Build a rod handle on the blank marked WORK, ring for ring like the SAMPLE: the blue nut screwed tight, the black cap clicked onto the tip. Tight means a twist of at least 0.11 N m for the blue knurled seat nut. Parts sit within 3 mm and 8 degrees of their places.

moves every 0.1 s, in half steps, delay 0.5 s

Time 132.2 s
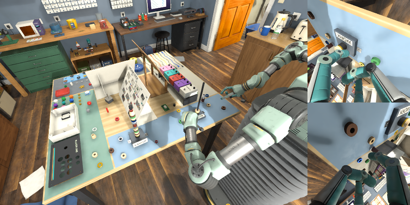C544 R631695466437574524431432526050t500529602i531517647m469518647e722611471 L550698409522576562475565429050t500471603i531483647m469482647e541649303

R596484588500540500500e559478478
R596488588500540500500e553480479
R596492588500540500500
R596494588500538500500e545498477
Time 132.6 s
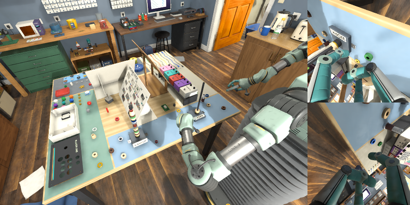C544 R647691481445574538439433542050t500529602i531517647m469518647e738609468 L547698407522576562475565429050t500471603i531483647m469482646e540647301

R596496590500538498500e541506477
R596496588500538498500e531504482
R594496588500540498500e519498489
R591498585500538500500e512494493
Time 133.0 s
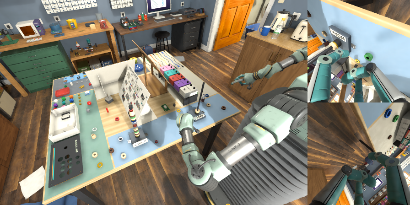C544 R664689497455574549450433555050t500529602i531517647m469518647e749605463 L547698407522576561475565429050t500471603i531483647m469482646e540647301

R583496577500534500500
R574496568500530500500
R557496553500524498500
R545496539500518498500
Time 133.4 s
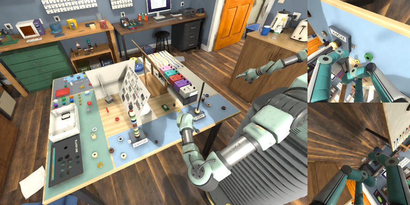C544 R678689511466575557462434564050t500529602i531517647m469518647e754606460 L547698407522576561475565429050t500471603i531483647m469482646e540647301

R525496522
R513496509500506500500
hold
hold
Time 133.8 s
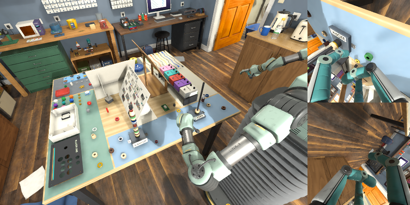C544 R693689525478575562475434571050t500529602i531517647m469518647e757605459 L547698408522576561475565429050t500471603i531483647m469482646e540647301

R500498498
hold
hold
R498498498
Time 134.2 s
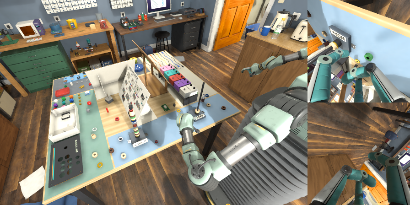C544 R697688529483575563480434573050t500529602i531517647m469518647e757604459 L547698408522576561475565429050t500471603i531483647m469482646e540647301

L500498498
R498498498
hold
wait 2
B500502504
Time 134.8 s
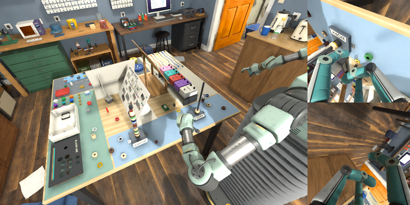C544 R697689529483575563480434573050t500529602i531517647m469518647e756605459 L547698408522576561475565429050t500471603i531483647m469482646e540647301

B501507515
B503515531
B504523546
B505529558
B505533567
B505535572
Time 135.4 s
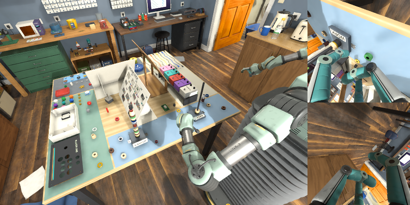C544 R696689529482575563480434573050t500529602i531517647m469518647e755605460 L546698407522576562475565428050t500471603i531483647m469482646e540647301

B505535571
B504532567
B504528559
B504523547
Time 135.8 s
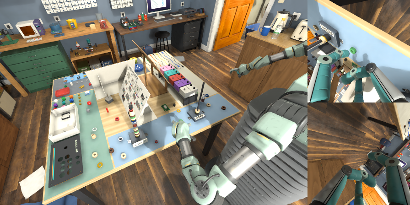C544 R665689529475576560471434570050t500529602i531517647m469518647e733605468 L532698390514576564484565426050t500471603i531483647m469482646e539647283

B503516532
L504496504500500500500 B501507516
hold
L506494504
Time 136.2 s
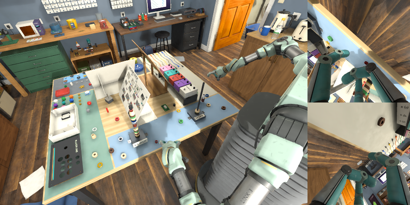C544 R609688519462576553456434561050t500529602i531517647m469518647e686605475 L510698353499576565501565424050t500471603i531483647m469482646e542647249

hold
hold
hold
hold
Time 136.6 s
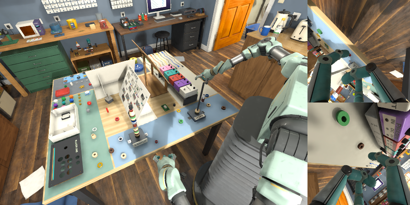C544 R590688512458576550451434557050t500529602i531517647m469518647e674605475 L505699339494576565507565425050t500471603i531483647m469482646e545647240

hold
hold
hold
R491508511
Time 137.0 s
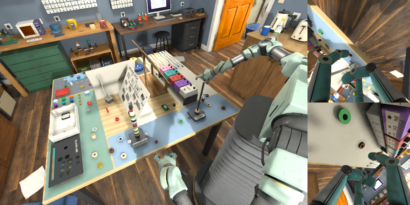C544 R591689513458576550451434558050t500529602i531517647m469518647e674605475 L506698340494576565507565425050t500471603i531483647m469482646e545647241

R477518521
R462532534
R455540543
R449542547
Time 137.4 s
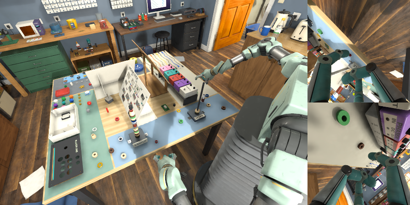C544 R591689513458575550451434557050t500529602i531517647m469518647e674605475 L505698340494576565507565425050t500471603i531483647m469482646e545647241

R451540545
R462532536
R474524526
R485512515
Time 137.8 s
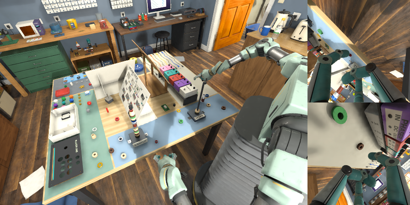C544 R587693517458576550451435558050t500529602i531517647m469518647e666608475 L506698340494576565507565425050t500471603i531483647m469482646e544647241

R491506509
hold
hold
R502498500
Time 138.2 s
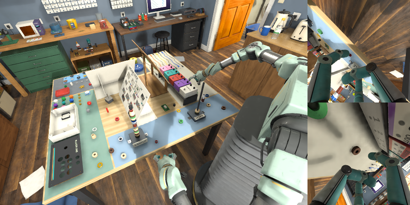C544 R578700525458576550451435558050t500529602i531517647m469518647e655612475 L505698340494576565507565425050t500471603i531483647m469482646e545647241

hold
hold
hold
R500516498e486510495
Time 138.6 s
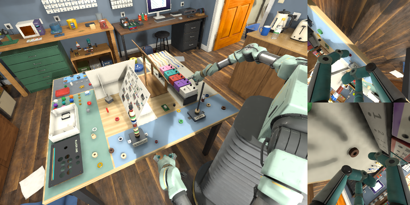C544 R577701527458576550451434558050t500529602i531517647m469518647e653613474 L506698340494576565507565425050t500471603i531483647m469482646e545647241

R500534498e479524491
R500550498e475536488
R502550498e477538487
R502540498
R502528498
R502514498
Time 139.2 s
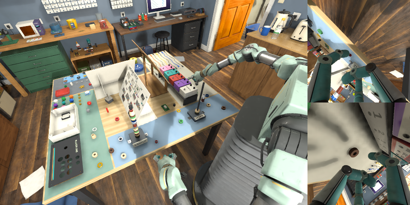C544 R576703527458575550451434558050t500529602i531517647m469518647e651615474 L506698340494576565507565425050t500471603i531483647m469482646e545647241

hold
hold
hold
Ri496498501m504498501
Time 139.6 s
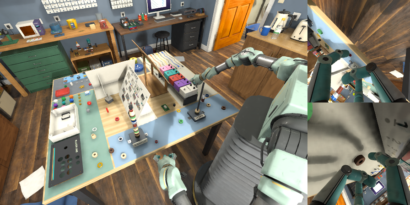C544 R576711527458576550451435558050t500529602i531517647m469518647e648621472 L505698340494576565507565425050t500471603i531483647m469482646e545647241

hold
Ri495497501m504497501
Ri494497500m505497500
Ri494496499m506496499
Ri493496498m506496499
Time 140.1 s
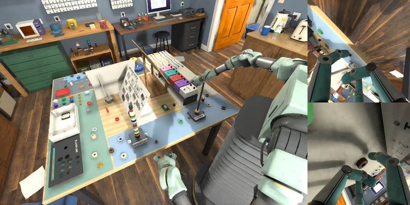C544 R576713527458575550451434557050t500529602i530517647m469518647e648621472 L506698340494576565507565425050t500471603i531483647m469482646e545647241

Ri493496498m506496499
Rm506497499
Ri493498498
Ri492499499
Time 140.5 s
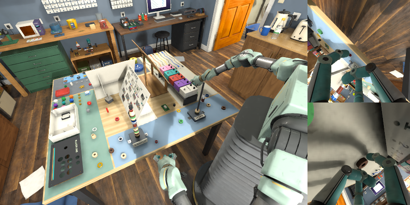C544 R576713527458575550451434557041t500529602i524514648m475515648e648621472 L506698340494576565507565425050t500471603i531483647m469482646e545647241

Ri491500499
Ri491501498
Ri489500497
hold
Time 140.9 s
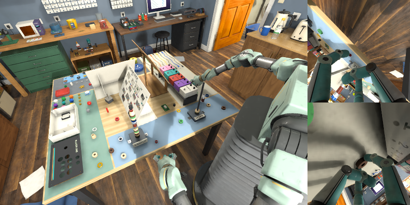C544 R576712527458575550451434557036t500529602i521511647m477512648e648621472 L506698340494576565507565425050t500471603i531483647m469482646e545647241

hold
hold
Re506518498
Re518528495
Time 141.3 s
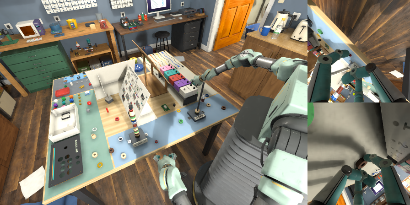C544 R576712527458575550451434557036t500529602i520512648m477512648e648621472 L506698340494576565507565425050t500471603i531483647m469482646e545647241

Re524536493
Re521534491
Re521536489
Re517536489
Re515538487
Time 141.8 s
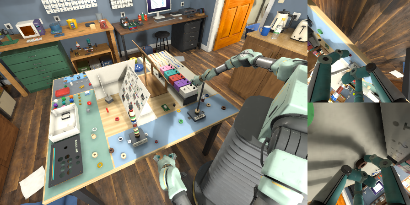C544 R576712527458575550451434557036t500529602i519512648m476512648e650623472 L505698340494576565507565425050t500471603i531483647m469482646e545647241

Re515538485
Re513542483
Re511540483
Re509540481
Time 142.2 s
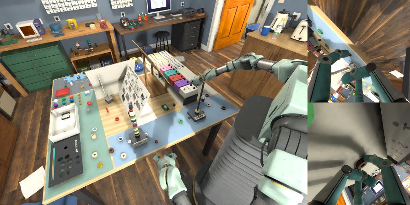C544 R576712526458576550451434558036t500529602i519512648m476512648e654629470 L506698340494576565507565425050t500471603i531483647m469482646e545647241

Re507540480
Re505542478
Re503542476
Re499544476
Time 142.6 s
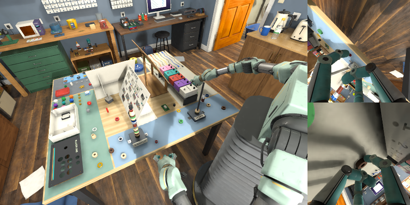C544 R576712526458576550451435558036t500529602i519512648m476512649e656634468 L506698340494576565507565425050t500471603i531483647m469482646e545647241

R502498500500500502500e496544474
Re494544472
Re490542471
R502498498500500500500e486542469
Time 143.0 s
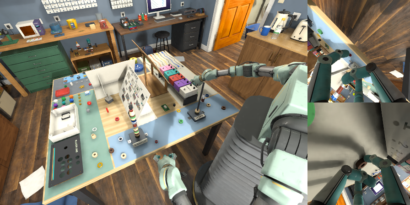C544 R576712527458576550451435558036t500529602i519512648m476512649e658641465 L506698340494576565507565425050t500471603i531483647m469482646e545647241

Re482544467
Re482540469
hold
R502498500
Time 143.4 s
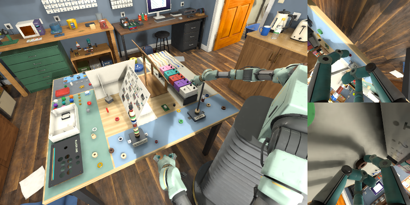C544 R576712527457575550451434558036t500529602i519512648m475512649e659650460 L506698340494576565507565425050t500471603i531483647m469482646e545647241

hold
hold
R502478498
R504454496500498500500
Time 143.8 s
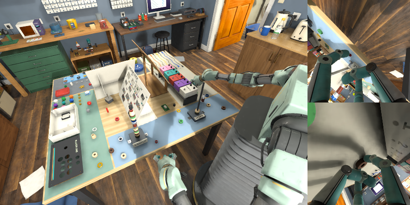C544 R576712526457576550451434558036t500529602i519512648m475512649e657657455 L506698340494576565507565425050t500471603i531483647m469482646e545647241

R509426485500494500500
R516410475500488500500
R527398458500482500500
R533388446500476500500
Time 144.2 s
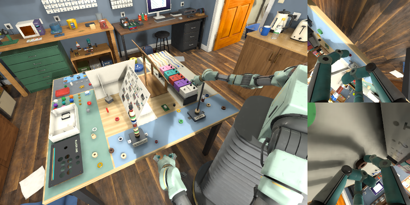C544 R576712527457575550451434557036t500529602i519512648m475512649e657657455 L506698340494576565507565425050t500471603i531483647m469482646e545647241

R538382438500472500500
R538378434498470500500
R538380434498470500500
R536380432498470500500
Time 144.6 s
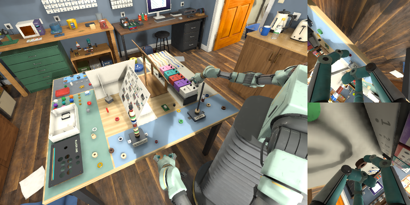C544 R578701524455575548449434555036t500529602i518512648m475511649e665653458 L505698340494576565507565425050t500471603i531483647m469482646e545647241

R536380434500470500500
R538378434500470500500
R538378434498470500500
R538378434498470500500e545424513
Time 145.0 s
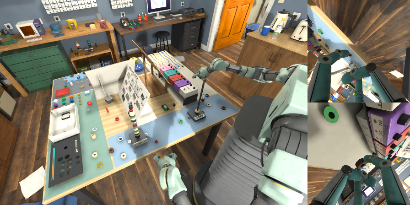C544 R583683515449575542442434548036t500529602i518512648m475511649e677647461 L506698340494576565507565425050t500471603i531483647m469482646e545647241

R534380428498470500500e539432510
R527384422498468500500
R514396409498466500500
R500410396500464500500
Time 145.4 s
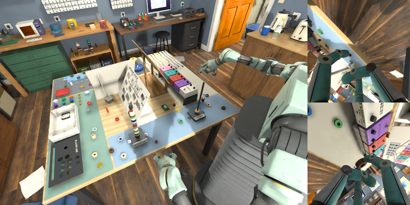C544 R589661502442575532433434535036t500529602i518512648m475511649e691631465 L506698340494576565507565425050t500471603i531483647m469482646e544647241

R481432383500464500500
R466452378500466500500
R452472375498468500500
R446484373498470500500
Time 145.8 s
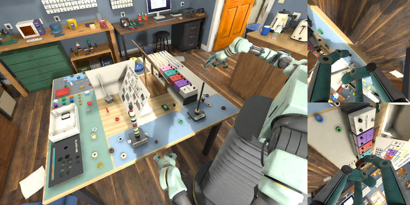C544 R595641489438576520428434523036t500529602i518512648m475511649e697619467 L506698340494576565507565425050t500471603i531483647m469482646e544647241

R442492373498470500500e403524520
R442496377500470500500e395524517
R447498387500474502500e396520510
R454498403500478502500e406512506
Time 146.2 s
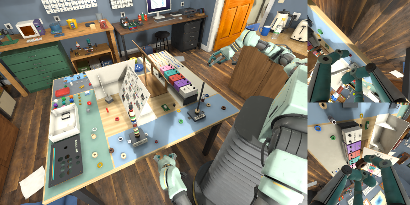C544 R592631472435575509425434510036t500529602i518512648m475511649e693617469 L506698340494576565507565425050t500471603i531483647m469482646e544647241

R465498426500482500500e426510503
R477500447500486500500
R488502467
R493504480
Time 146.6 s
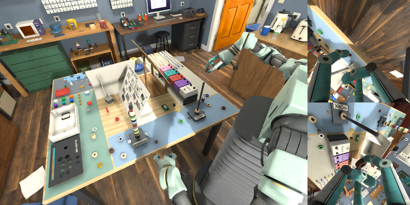C544 R581629448435576496425435495036t500529602i518512648m475511649e673620473 L506698340494576565507565425050t500471603i531483647m469482646e544647241

R497504490498498500500
R500504496
R502504498
R502504500
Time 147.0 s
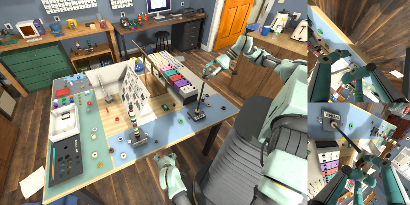C544 R575629436435576490425434488036t500529602i518512648m475511649e664621473 L505698340494576565507565425050t500471603i531483647m469482646e544647241

R504504500
R504504500
R504504498
R502504498
